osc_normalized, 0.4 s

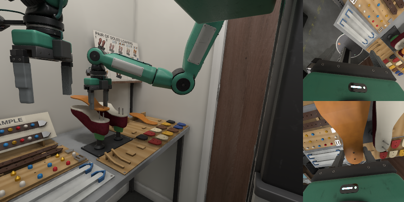R 516 -65 205, 0 0 -100, 2 -100 0, 61. L 340 194 300, 0 0 -100, 50 -86 0, 110. Base. Camera -37 343 353, 55 -82 -18, -83 -56 5

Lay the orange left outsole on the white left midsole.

[0.000, 0.010, -0.001, 0.000, 0.000, 0.000, 0.08, 0.000, 0.000, 0.000, 0.000, 0.000, 0.000, -1.00, 0.000, 0.000, 0.000]
